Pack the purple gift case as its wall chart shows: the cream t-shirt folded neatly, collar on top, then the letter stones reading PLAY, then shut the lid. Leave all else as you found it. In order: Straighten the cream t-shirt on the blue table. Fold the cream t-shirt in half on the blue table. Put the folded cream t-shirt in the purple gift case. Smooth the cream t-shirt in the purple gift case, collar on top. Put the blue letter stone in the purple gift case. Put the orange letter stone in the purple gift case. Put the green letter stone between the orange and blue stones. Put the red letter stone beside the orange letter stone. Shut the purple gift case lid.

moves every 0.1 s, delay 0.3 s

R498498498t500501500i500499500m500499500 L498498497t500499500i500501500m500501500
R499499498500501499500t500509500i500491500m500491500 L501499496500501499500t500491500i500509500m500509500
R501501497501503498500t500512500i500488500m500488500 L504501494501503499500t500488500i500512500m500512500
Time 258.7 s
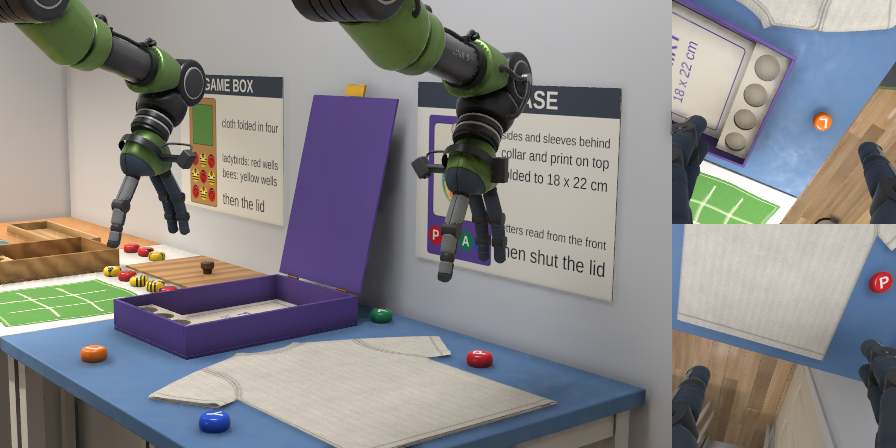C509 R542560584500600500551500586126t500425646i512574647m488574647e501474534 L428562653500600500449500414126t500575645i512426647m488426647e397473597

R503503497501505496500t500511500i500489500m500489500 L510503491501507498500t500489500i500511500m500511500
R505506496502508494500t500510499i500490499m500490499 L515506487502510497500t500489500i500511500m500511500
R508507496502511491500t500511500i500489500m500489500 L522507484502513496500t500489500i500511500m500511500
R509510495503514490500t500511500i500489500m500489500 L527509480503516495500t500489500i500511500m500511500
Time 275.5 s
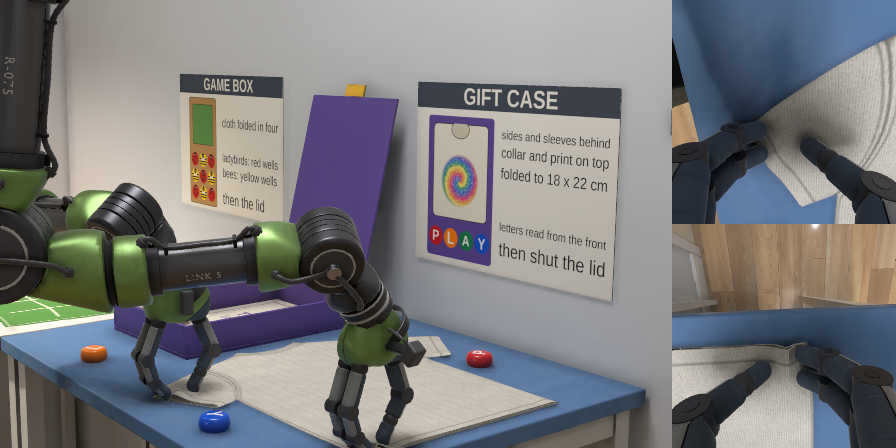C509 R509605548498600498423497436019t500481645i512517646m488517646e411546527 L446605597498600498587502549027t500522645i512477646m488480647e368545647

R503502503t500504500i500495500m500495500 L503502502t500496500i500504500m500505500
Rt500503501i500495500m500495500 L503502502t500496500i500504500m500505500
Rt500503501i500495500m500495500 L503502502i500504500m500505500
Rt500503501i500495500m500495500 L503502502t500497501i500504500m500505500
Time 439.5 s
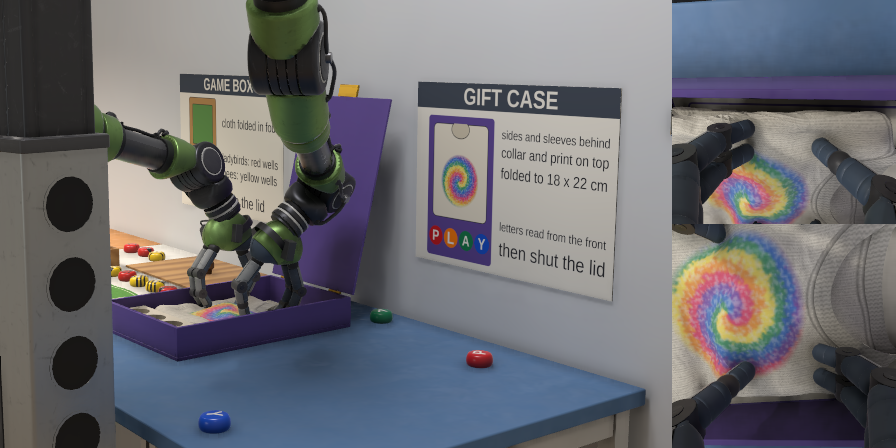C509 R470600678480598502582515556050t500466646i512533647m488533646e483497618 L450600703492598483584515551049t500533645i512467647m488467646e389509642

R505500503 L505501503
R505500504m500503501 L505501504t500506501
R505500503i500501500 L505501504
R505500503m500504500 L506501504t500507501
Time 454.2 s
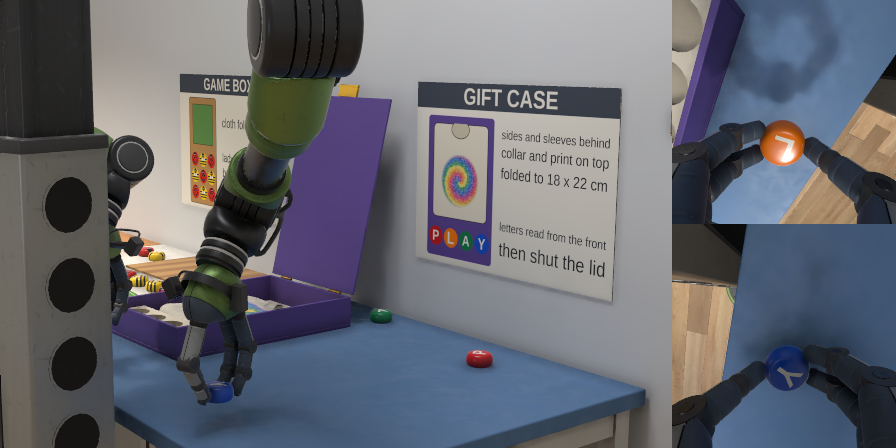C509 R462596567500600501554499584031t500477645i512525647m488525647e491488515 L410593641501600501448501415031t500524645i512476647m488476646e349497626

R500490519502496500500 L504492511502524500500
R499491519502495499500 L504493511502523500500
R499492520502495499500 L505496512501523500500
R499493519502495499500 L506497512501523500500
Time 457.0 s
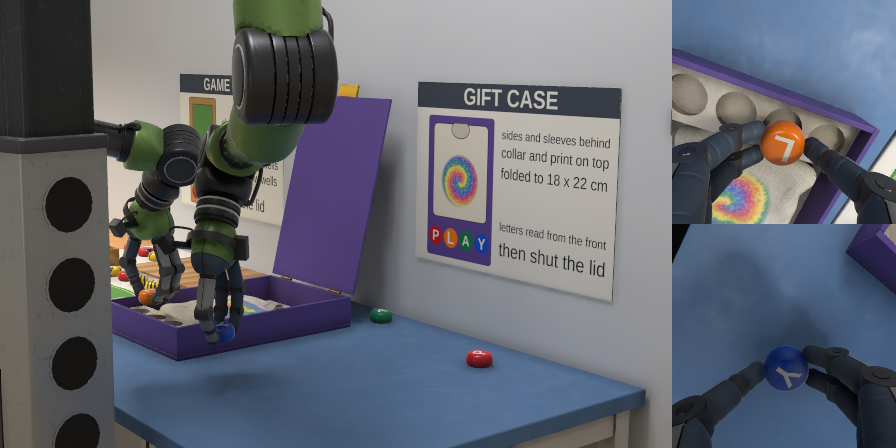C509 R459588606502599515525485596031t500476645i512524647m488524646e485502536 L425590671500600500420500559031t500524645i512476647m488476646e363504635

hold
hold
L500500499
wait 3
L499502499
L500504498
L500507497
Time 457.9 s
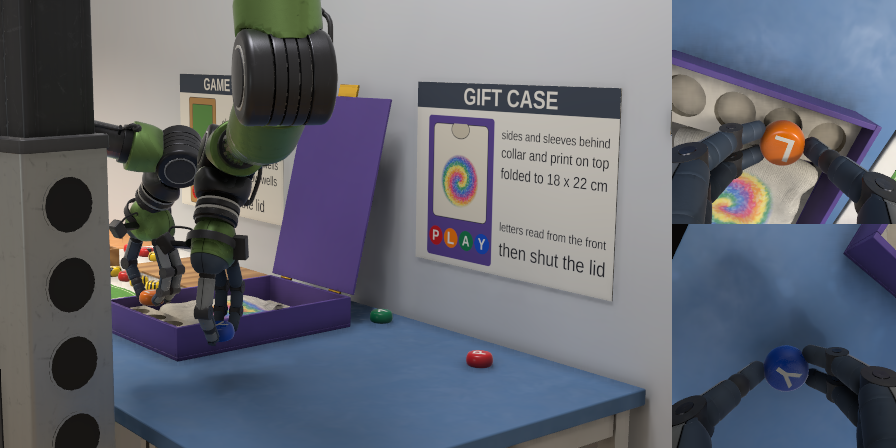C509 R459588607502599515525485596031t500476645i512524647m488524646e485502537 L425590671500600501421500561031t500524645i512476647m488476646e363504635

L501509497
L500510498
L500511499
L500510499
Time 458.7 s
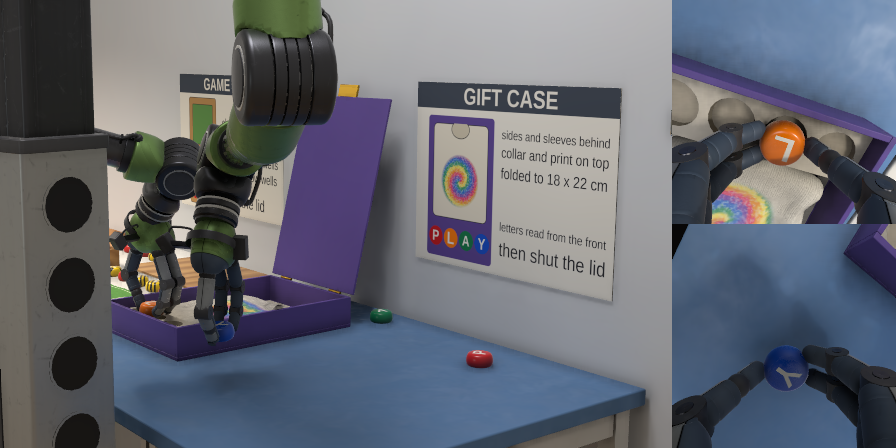C509 R459588607502599515525485596031t500476645i512524647m488524646e485502537 L425595670500600501421499561031t500524645i512476647m488476646e364505636

hold
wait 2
Lt500494499i500506499m500505499
Lt500501500i500501500m500501500
Lt500501500i500498500m500498500
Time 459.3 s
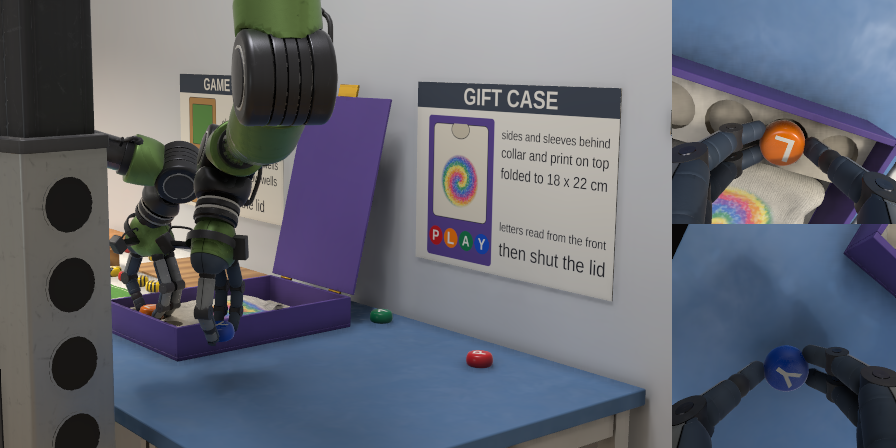C509 R459588607502599515525485596031t500476645i512524647m488524646e485502537 L425596670500600501421500561031t500524645i512476647m488476646e364505636

Lt500502500i500497500m500497500
Lt500503500i500496500m500496500
hold
Lt500503500i500497500m500497500
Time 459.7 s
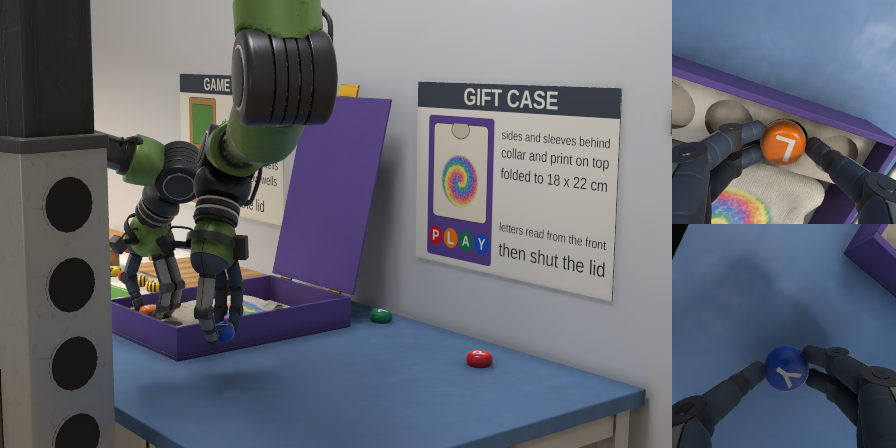C509 R459588607502599515525485596031t500476645i512524647m488524646e485502537 L425596670500600501421500561035t500526645i512475647m488475647e364505636

hold
hold
Lt500501500
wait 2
R500499500t500512497i500488497 L500497500
R500499500500499500500 L500495500
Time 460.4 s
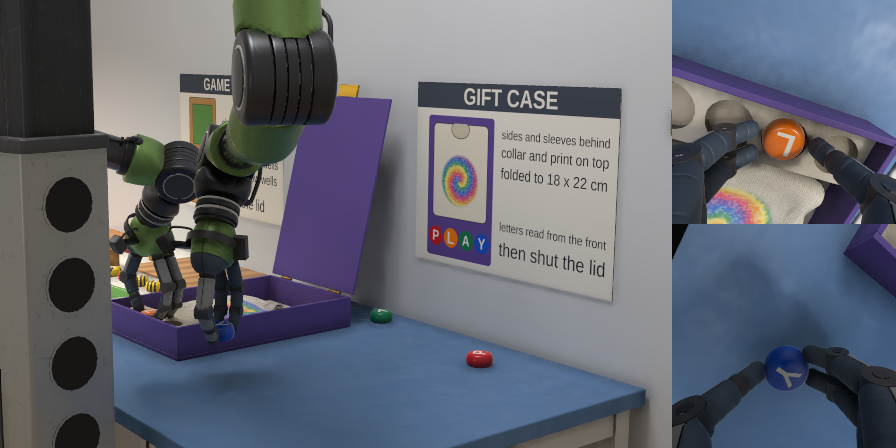C509 R459588607502599515525485596031t500476645i512524647m488524646e485502537 L425596670500600501421500561043t500530645i512470647m488471647e364505636

R500499501 L500491500
R499499502 L500487500
R498499504 L500484500
R497499506500499500500 L500481500
R496499508 L499480500
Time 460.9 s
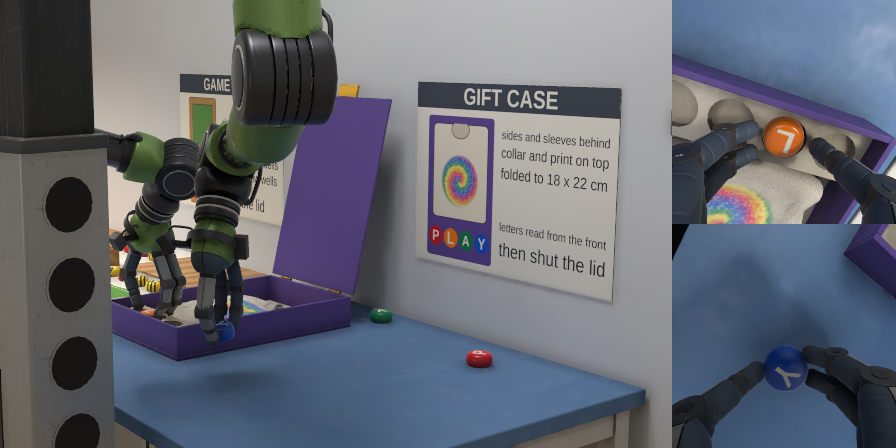C509 R459587607502599515524485596031t500475645i512524647m488524646e485502537 L425594670500600501421500561043t500530645i512470647m488471647e364505636

R495500510 L499480501
R494500512500499500500 L496481505500498500500
R494500513 L494482511501496500500
R493499515500498500500 L489483520502495500500
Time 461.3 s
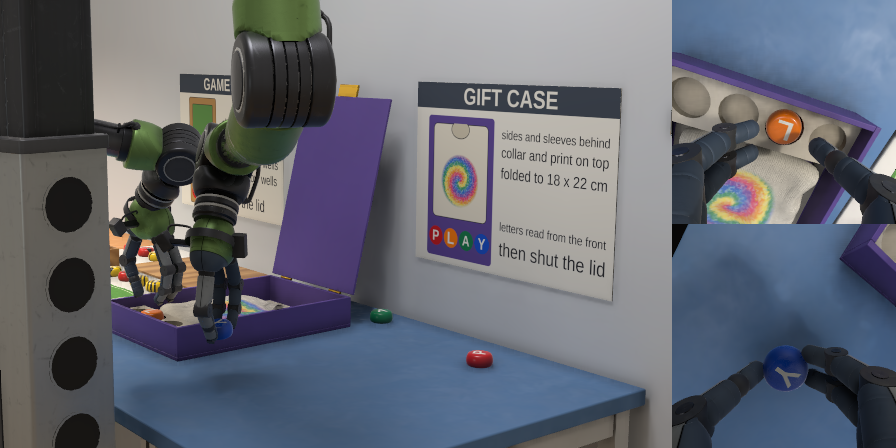C509 R458587609502599515524485596031t500475645i512524647m488524646e484502538 L425589670500600501421500561043t500530645i512470647m488471647e362504635

R492499517500498500500 L485483529502495500500
R491500522499497500500 L481484537502495500500
R489500529499497500500 L478484542502494499500
R486500535499497500500 L476486544503494500500
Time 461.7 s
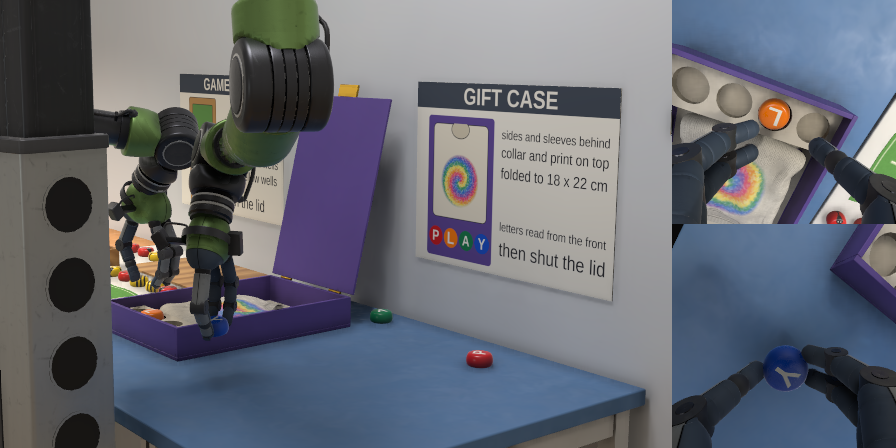C509 R456587613502599515522485596031t500475645i512524647m488524646e484504542 L423583674500600502419499558043t500530645i512470647m488471647e361503632

R484500540499497500500 L476486544503494500500
R483500543499497500500 L476488543503493500500
R483500543499496500500 L477489542503493499500
R484501540498496500500 L477490541503492499500
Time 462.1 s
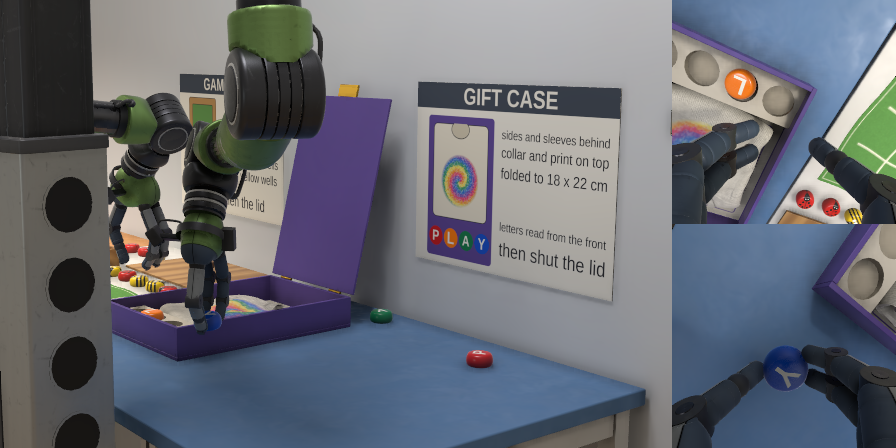C509 R453587622501599514519486597031t500475645i512524647m488524646e481506551 L416578687501600503415499553043t500530645i512470647m488471647e365503624

R486501537 L477490541504492499500
R488501532498497501500 L477490541504492500500
R489502527498498501500 L477491542503492500500
R491503523498498501500 L476492543503492500500
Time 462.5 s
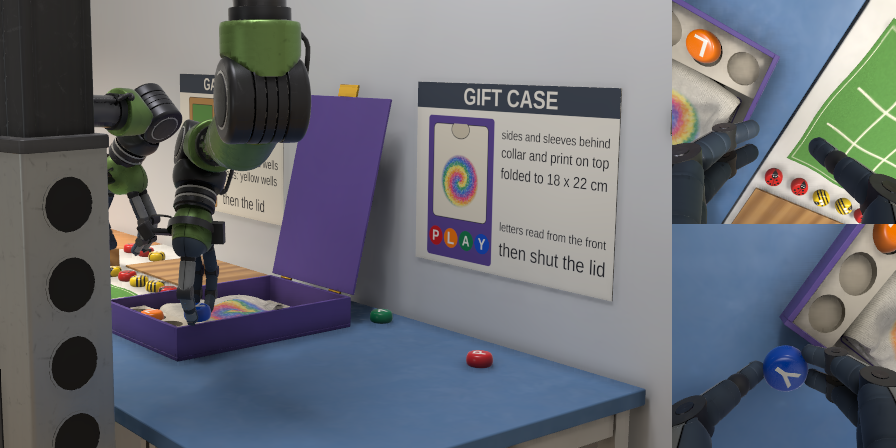C509 R447588636501599512515488598031t500475645i512524647m488524646e477509565 L409575701502600506411499546043t500530645i512470647m488471647e373504621

R492504521498499500500 L476493543503492499500
R493504517498499500500 L477494540503493499500
R494504514498499500500 L480494535503493499500
R495503510 L484496527502495500500
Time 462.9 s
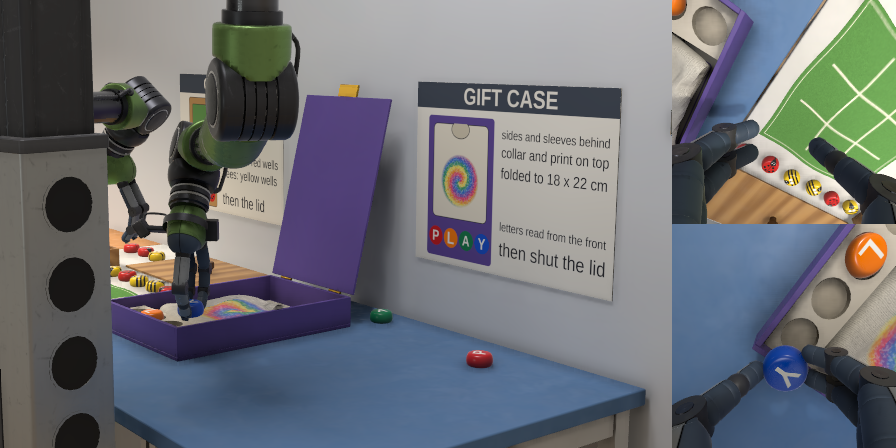C509 R444589644500600510513490599031t500475645i512524647m488524646e473509576 L402572715502600509408498538043t500530645i512470647m488471647e382506624

R497502506499499500500 L488497520502496500500
L492498512
L496498505
R500500499
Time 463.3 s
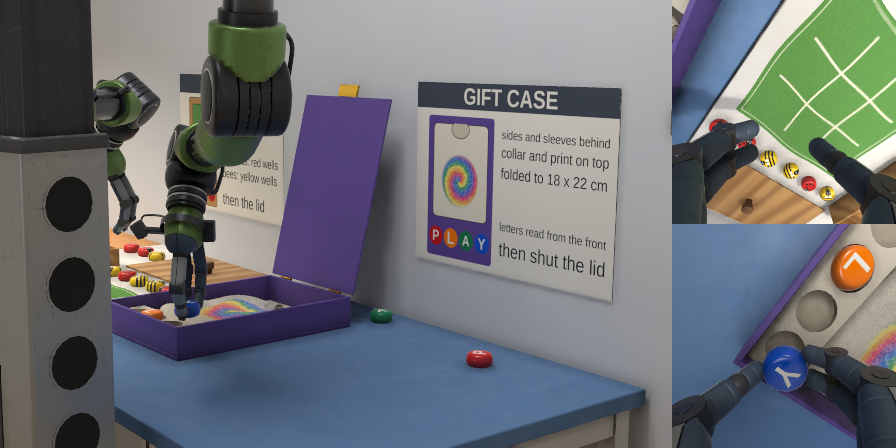C509 R442590649500600508512492599031t500475645i512524647m488524646e471508583 L395571726502599511405498531043t500530645i512470647m488471647e387508631

hold
hold
hold
hold
hold
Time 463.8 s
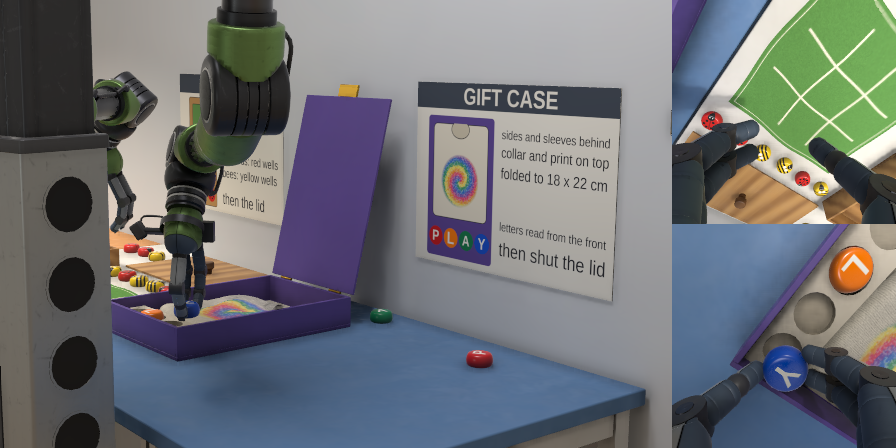C509 R442590650500600507512493599031t500475645i512524647m488524646e470508585 L394570729502599512405498530043t500530645i512470647m488471647e388508633

R500499498 L500499498
hold
hold
L501499498
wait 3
R499502499499500500500
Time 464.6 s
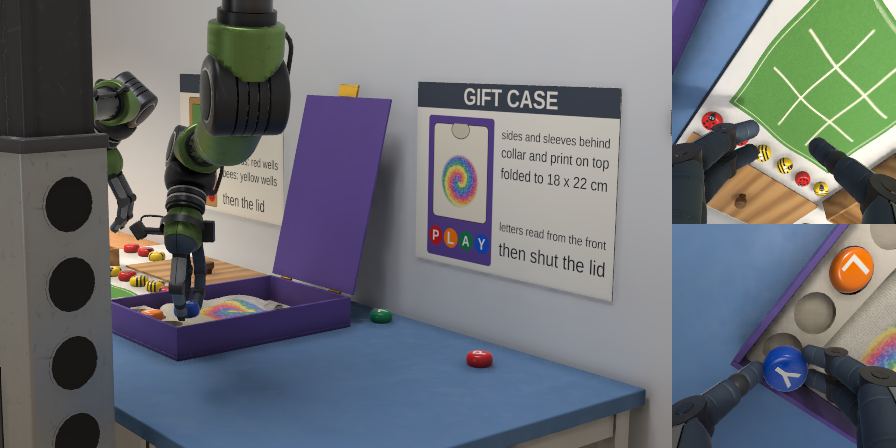C509 R442590650500600507512493599031t500475645i512524647m488524646e470508585 L394570728502599512405498530043t500530645i512470647m488471647e388508633

R498504499
R498507500498500500500
R498509501498500500500
R499510500497500500500
R499511500
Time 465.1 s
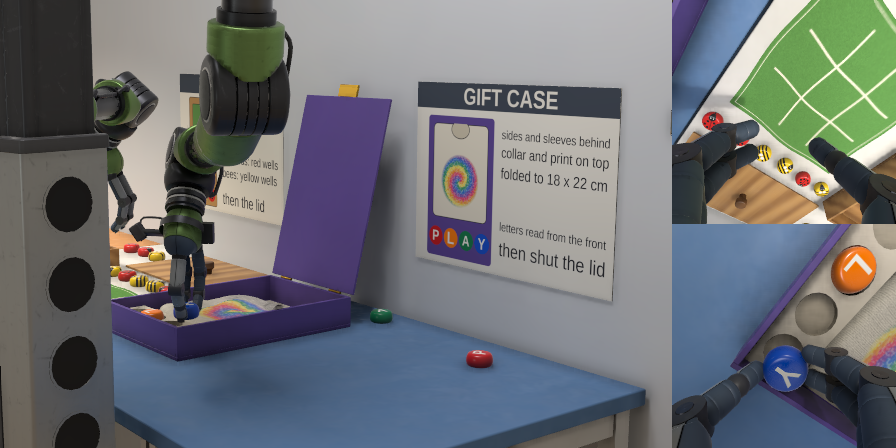C509 R442591650500600506512494599031t500475645i512524647m488524646e470508585 L394570728502599512405498530043t500530645i512470647m488471647e388508633

R500509500498500500500
R500508499498500500500
hold
hold
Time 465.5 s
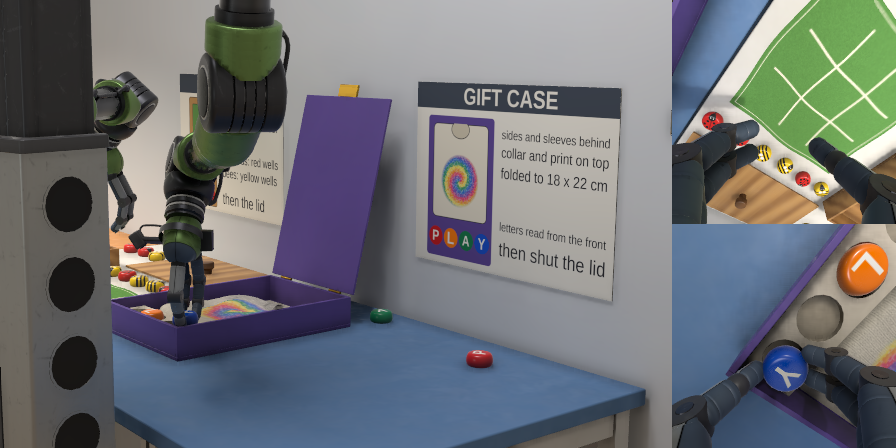C509 R441594650500600504512496599031t500475645i512524647m488524646e469507589 L394570728502599512405498530043t500530645i512470647m488471647e388508633

hold
hold
Rt500510498i500492498m500492498
Rt500503499i500497499m500497499
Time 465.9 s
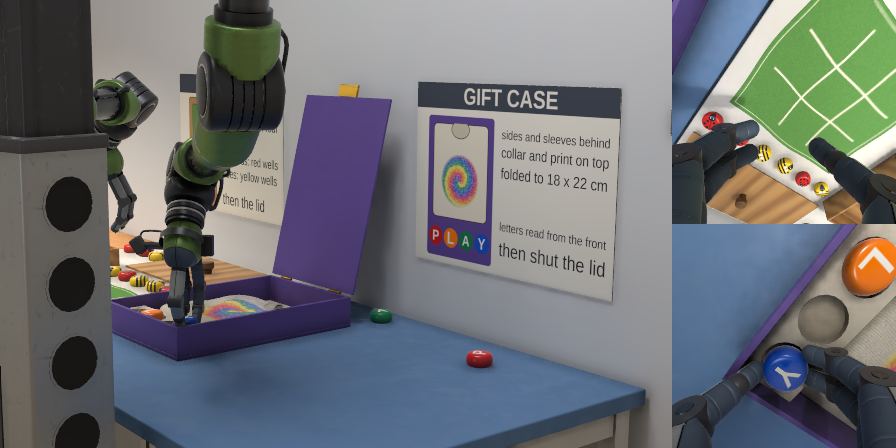C509 R441596650500600502512498599031t500475645i512524647m488524646e468507591 L394570728502599512405498530043t500530645i512470647m488471647e388508633

R500500500t500499500i500501500m500501500
Rt500498500i500502500m500502500
Rt500497500i500503500m500503500
Rt500497500i500503500m500503500
hold
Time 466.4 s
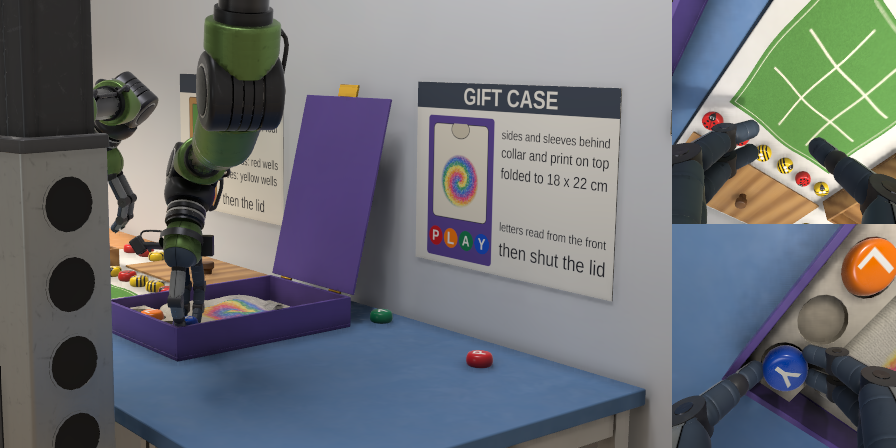C509 R441596650500600502512498599033t500474646i512524647m488525646e468507591 L394570728502599512405498530043t500530645i512470647m488471647e388508633

Rt500497500m500501500
hold
Rt500497500m500499500
R500499499
hold
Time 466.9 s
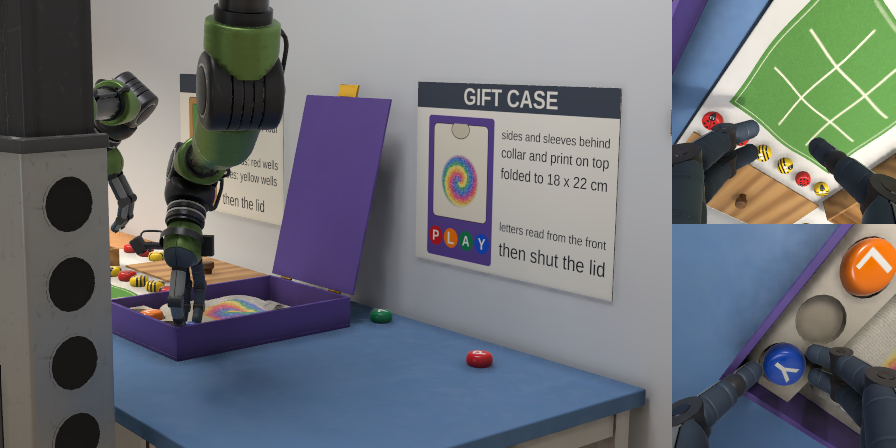C509 R441596651500600502512498599039t500472646i512528647m488528646e468507591 L394570728502599512405498530043t500530645i512470647m488471647e388508633

hold
hold
R499497499
R499494500501500499500
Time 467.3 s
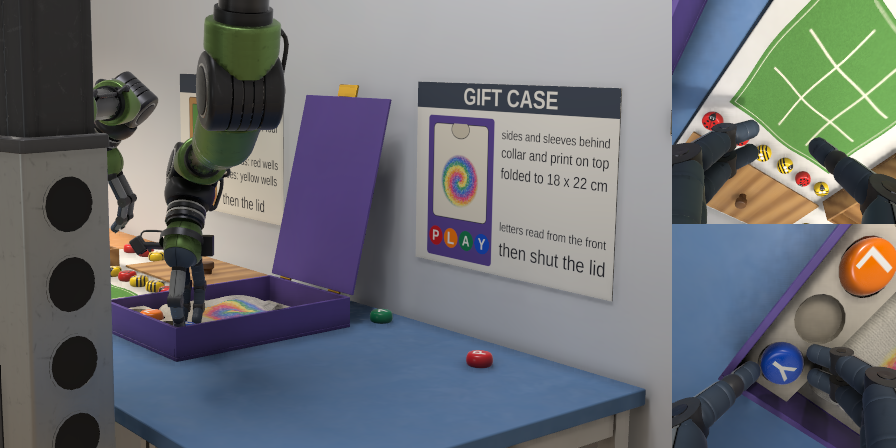C509 R441596650500600502512498599040t500470645i512528647m488527646e468507591 L394570728502599512405498530043t500530645i512470647m488471647e388508633

R499490500503500499500t500501500
R499487500504500499500t500501500m500501500
R499484500505499500500
R500482500505499499500
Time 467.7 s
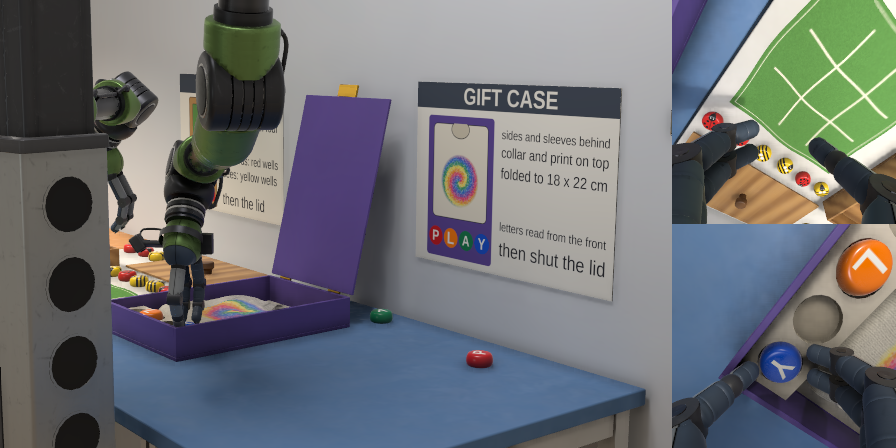C509 R441595651500600502512498599041t500469646i512528647m488527646e468507591 L394570728502599512405498530043t500530645i512470647m488471647e388508633

R501481500506499499500
R502483501506499499500
R502488500
hold
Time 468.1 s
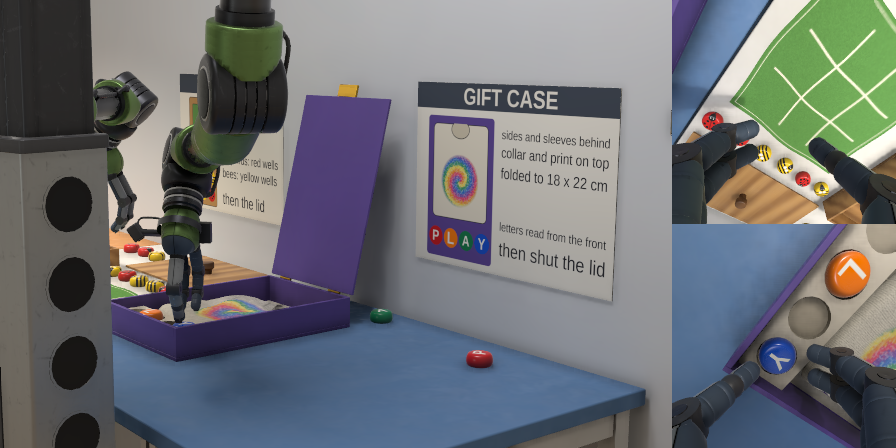C509 R441590651501600507511493599041t500470646i512528647m488528646e469508587 L394570728502599512405498530043t500530645i512470647m488471647e388508633

hold
hold
hold
R505497498504498500500t500498500i500503500m500503501
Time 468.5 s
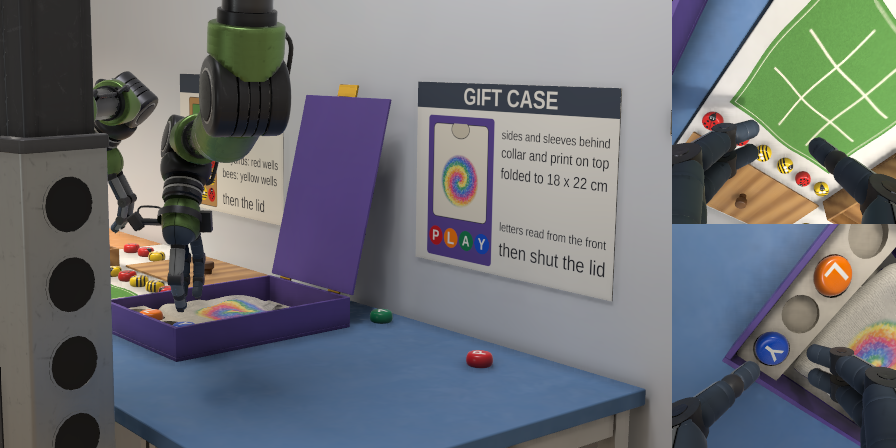C509 R442587652501599512510488599041t500470646i512528647m488528646e470508584 L394570728502599512405498530043t500530645i512470647m488471647e388508633

R512494497507496500500
R523492495510494501500m500503500
R533491493511493501500
R543492491511493501500
R551492490511493501500
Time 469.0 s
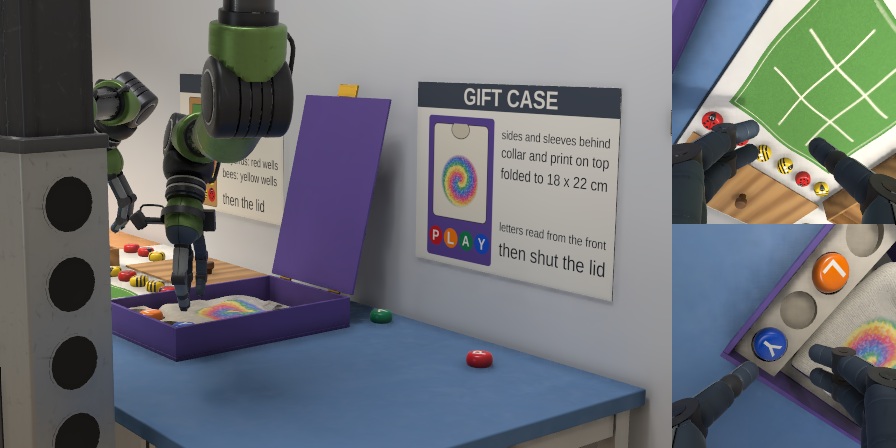C509 R444586652501599516508484598044t500469646i512530647m488530647e471509581 L394570729502599512405498530043t500530645i512470647m488471647e388508633

R556493491512493501500
R559493493512493501500
R560494495512493500500
R559495498511493500500
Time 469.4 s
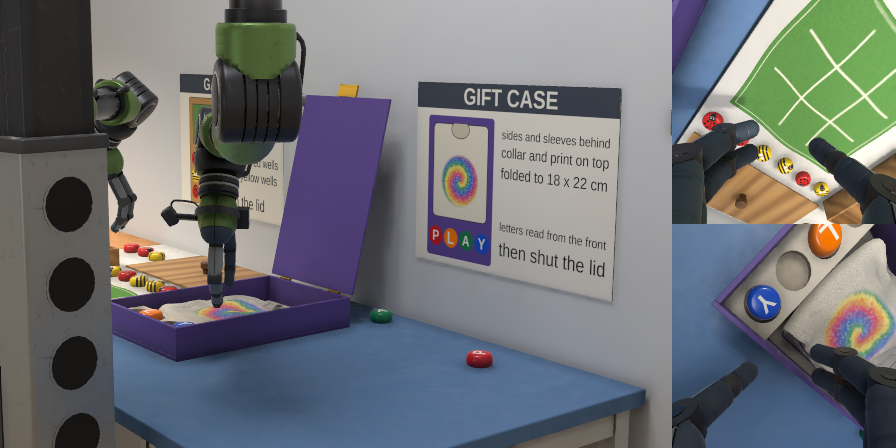C509 R457583650497596528500472596045t500468646i512531647m488531646e475509570 L394570728502599512405498530043t500530645i512470647m488471647e388508633

R554496502511493500500
R549497507511493500500
R545498512511493500500
R544499516511493501500
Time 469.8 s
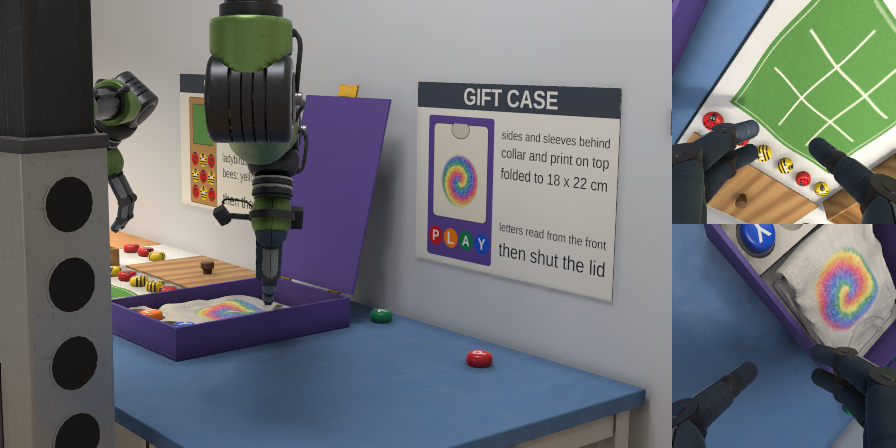C509 R476581649493592539493460592045t500468646i512531647m488531646e474508559 L394570728502599512405498530043t500530645i512470647m488471647e388508633

R544500520511493501500
R545501521511493501500
R546501523511493501500
R546502523511493501500
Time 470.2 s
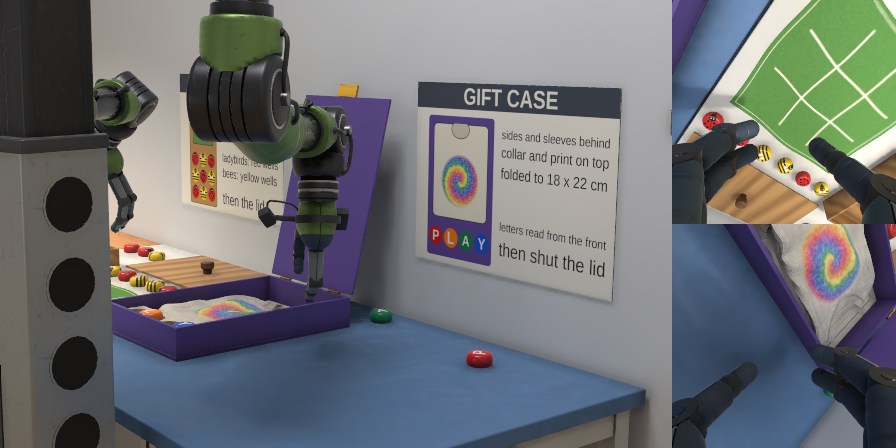C509 R490580653488586549487450585045t500468646i512531647m488531646e471508559 L394570728502599512405498530043t500530645i512470647m488471647e388508633

R546503524511492501500
R544504523511492501500
R542504522511492502500
R539505520510493502500 L499499499
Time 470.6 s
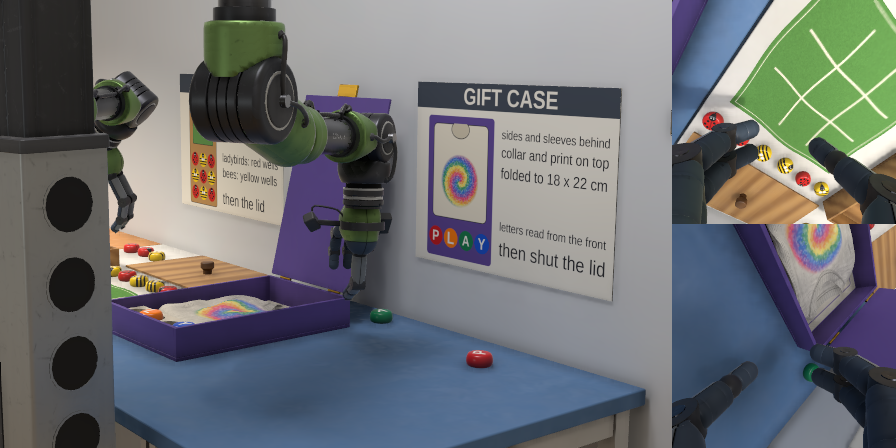C509 R505581661482579558481439577045t500468646i512531647m488531646e472509566 L394570728502599512405498530043t500530645i512470647m488471647e388508633

R534505518510493502500
R530505516510493501500
R524505516508495501500
R519505518505496501500
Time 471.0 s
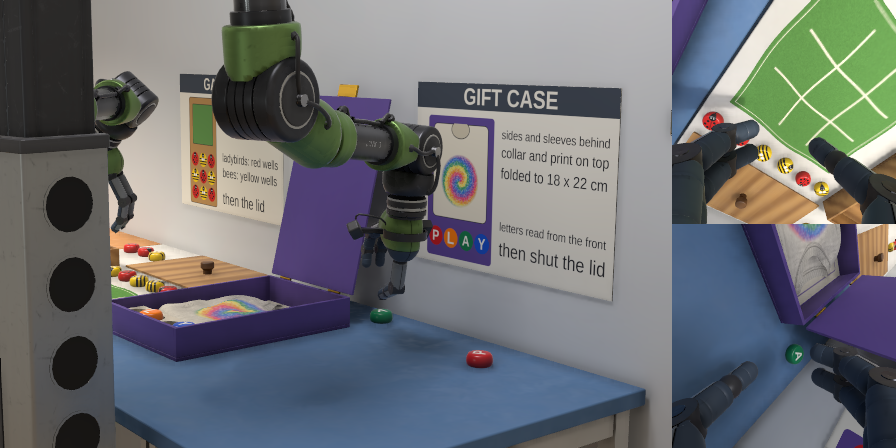C509 R518583669474572565477430568045t500468646i512531647m488531646e478509576 L394570728502599512405498530043t500530645i512470647m488471647e388508633

R512506522503498501500
R507507527502498501500
R501508531
R497509534501499501500
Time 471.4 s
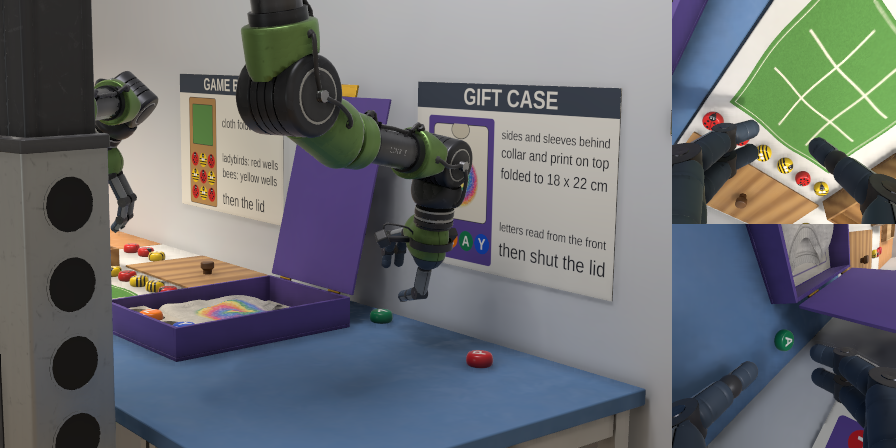C509 R526584674469566569474424560045t500468646i512531647m488531646e484508583 L394570728502599512405498530043t500530645i512470647m488471647e388508633

R493509536501499501500
R490509535501499501500
R488507532501499501500
R488506527
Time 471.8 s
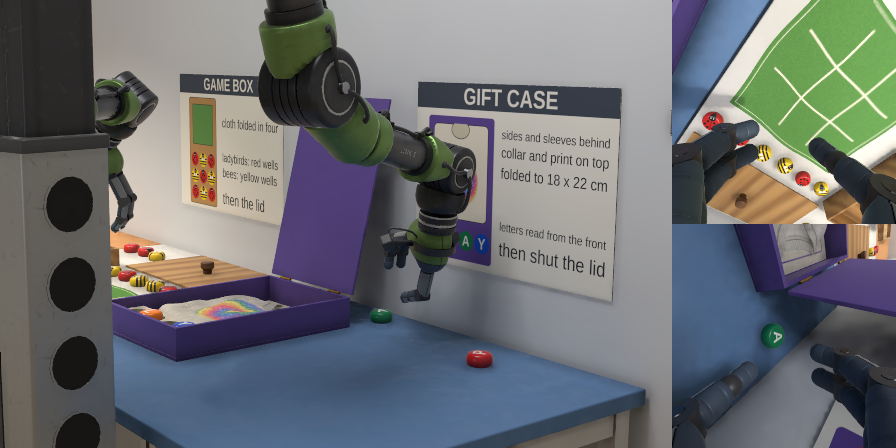C509 R526587684467564569474423558045t500468646i512531647m488531646e490506592 L394570728502599512405498530043t500530645i512470647m488471647e388508633

R489505521
R491503516
R494502509
hold
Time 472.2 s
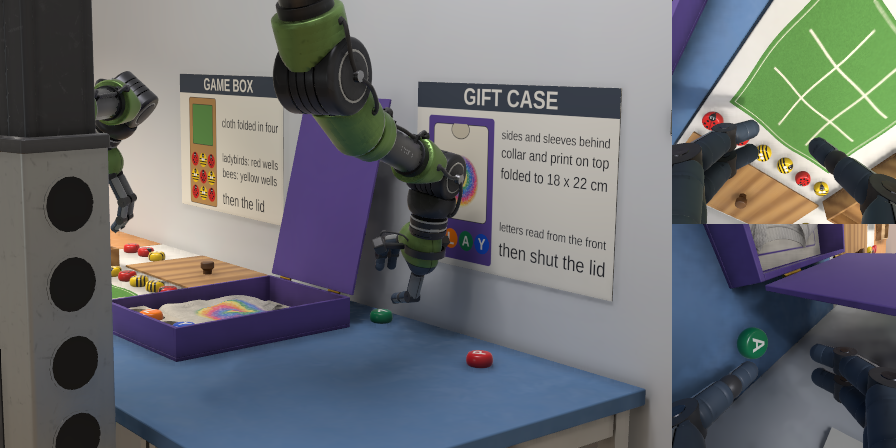C509 R523590695466563570474422557045t500468646i512531647m488531646e494502601 L394570728502599512405498530043t500530645i512470647m488471647e388508633

hold
hold
hold
R498499501
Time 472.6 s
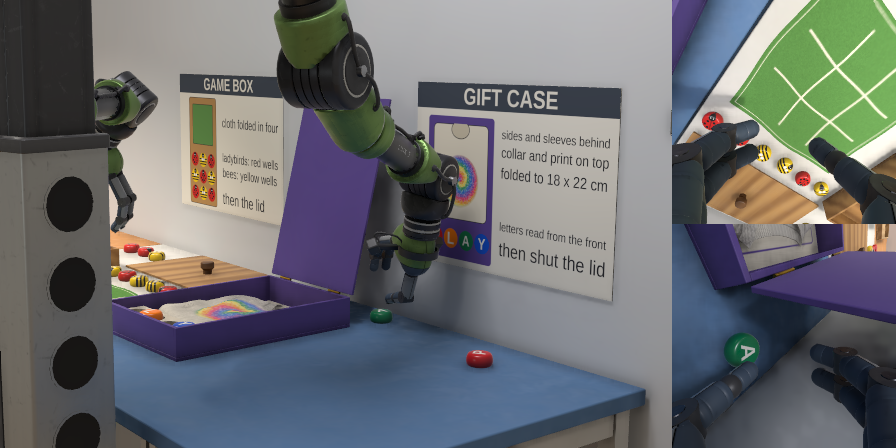C509 R521591698466563570474422557045t500468646i512531647m488531646e495501605 L394570728502599512405498530043t500530645i512470647m488471647e388508633

R497499503
R495500507
R494501509
R493502510
R493503508
R494504507
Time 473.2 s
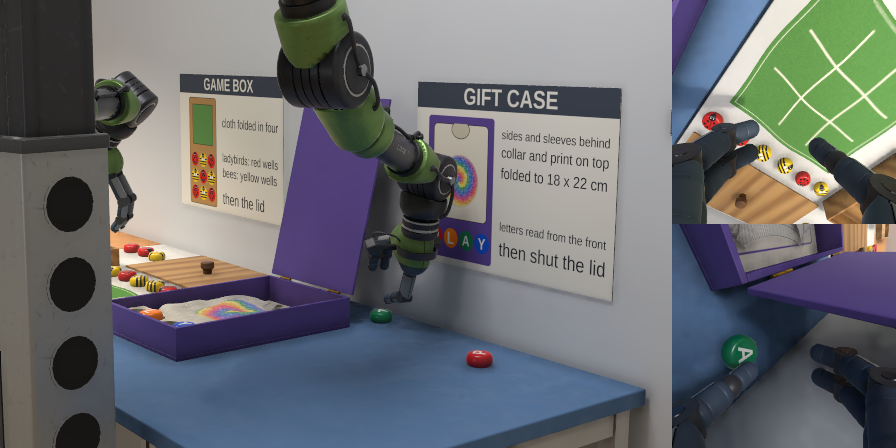C509 R520591699466563570474422557045t500468646i512531647m488531646e495500606 L394570728502599512405498530043t500530645i512470647m488471647e388508633

R495504506
R496506505
R496507503
R497508502
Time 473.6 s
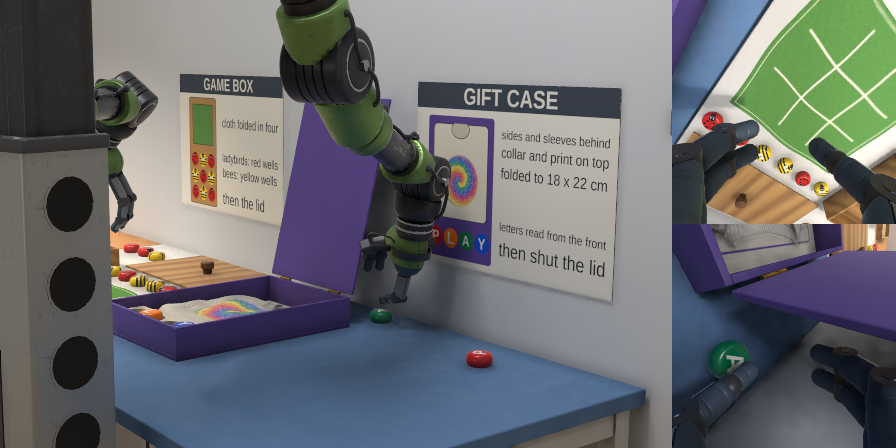C509 R518592702466563570474422557045t500468646i512531647m488531646e496499609 L394570728502599512405498530043t500530645i512470647m488471647e388508633

R498507500
R499504498
R500501496t500499500
R501501493
